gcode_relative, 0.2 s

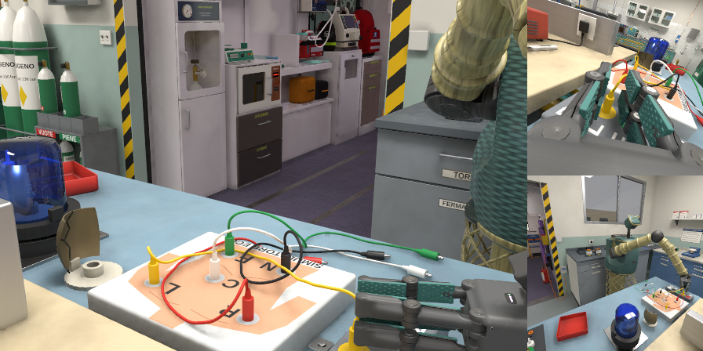R 842 -68 87, 38 -93 -1, -93 -38 -1, 21. Base. Camera 1273 105 360, -78 -55 -29, -58 82 0

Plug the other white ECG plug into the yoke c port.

G91 G1 X-9.4 Y10.2 Z21.2 A6.4 B3.0 C-0.3 S21.4
